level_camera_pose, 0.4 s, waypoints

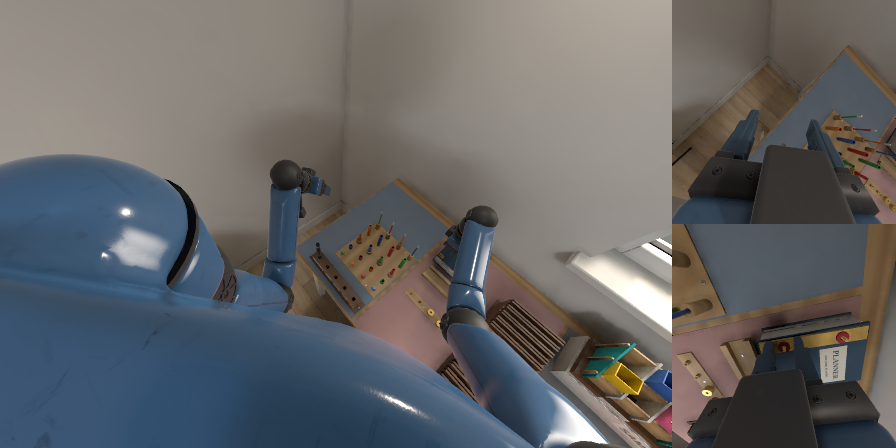R 420 768 350, 0 100 0, 80 0 60, 28. L -65 590 495, 24 83 51, 95 -9 -31, 70. Base. Camera 1595, 0 86 52, 100 0 0
R605692337500600500580500560028 L484647374524583551595491469070 B500500500

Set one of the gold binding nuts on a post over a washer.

R605688337500600500580500560028
